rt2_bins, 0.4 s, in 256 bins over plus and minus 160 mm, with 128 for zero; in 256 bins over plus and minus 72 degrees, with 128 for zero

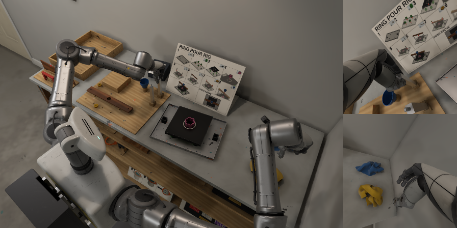R 567 -521 1202, 1 0 -100, 89 -45 0, 46, tips 14 20 134, 25 82 135, 6 82 135, -11 43 71. L 717 240 1012, 0 0 -100, -99 -11 0, 4, tips 16 -32 134, 18 -58 136, 7 -47 75, -11 -44 67. Base. Camera -76 -501 2002, 49 41 -77, 63 -77 0

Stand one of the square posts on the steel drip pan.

0 128 128 128 128 128 128 143 128 128 128 128 128 128 128 128 128 128 128 128 127 128 158 128 128 128 255 128 128 127 128 128 127 128 128 126 128 127 126 128 128 128
